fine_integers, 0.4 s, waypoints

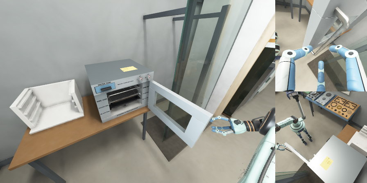R 301 -441 211, 59 63 -51, 73 -68 0, 54, tips 0 -35 147, 30 17 147, -30 17 147. Base. Head -17 33. Camera 60 183 769, 80 -25 -55, -30 -95 0
30097,-44052,21097,-22299,-9651,-12728,5369,0,-3515,14694,3006,1730,14673,-3009,1729,14681,0,0,0,-3042,5784

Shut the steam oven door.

32121,-44723,21092,-22371,-9589,-12834,5348,0,-3450,14689,3010,1741,14668,-2971,1730,14671,11,12,-1,-3066,5803
